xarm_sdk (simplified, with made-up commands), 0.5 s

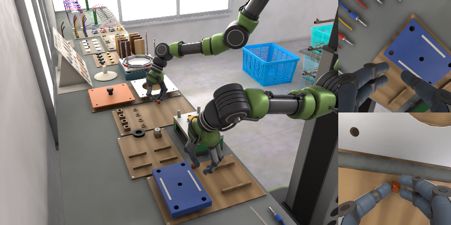R 521 -504 27, -6 2 -100, -96 -27 5, 11, tips 0 -14 144, 12 15 145, -12 14 145. L 597 168 166, 0 0 -100, 58 -82 0, 18, tips 0 18 145, 12 -17 146, -12 -17 146. Base. Camera 888 746 737, -28 -81 -52, -94 34 -3
right.set_servo_cartesian([521.3, -504.2, 27.1, 177.0, 2.1, -74.4])
right.set_gripper_position(77)
right.move_thumb(0.0, -13.9, 143.6)
right.move_index(11.5, 14.9, 145.2)
right.move_middle(-11.5, 14.3, 145.3)
left.set_servo_cartesian([596.9, 168.4, 166.4, -179.9, 0.0, 35.1])
left.set_gripper_position(122)
left.move_thumb(0.0, 18.2, 145.3)
left.move_index(11.5, -16.9, 146.3)
left.move_middle(-11.5, -17.1, 146.2)
base.move(0.0, 0.0, 0.0)

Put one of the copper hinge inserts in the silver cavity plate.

right.set_servo_cartesian([521.4, -503.8, 21.9, 177.0, 2.0, -74.4])
right.set_gripper_position(108)
right.move_thumb(0.0, -15.9, 145.2)
right.move_index(11.5, 14.9, 146.2)
right.move_middle(-11.5, 14.6, 146.7)
left.set_servo_cartesian([597.0, 168.5, 166.4, -180.0, 0.0, 35.1])
left.set_gripper_position(126)
left.move_thumb(0.0, 18.5, 145.4)
left.move_index(11.5, -17.2, 146.4)
left.move_middle(-11.5, -17.4, 146.3)
base.move(0.0, -0.1, 0.0)
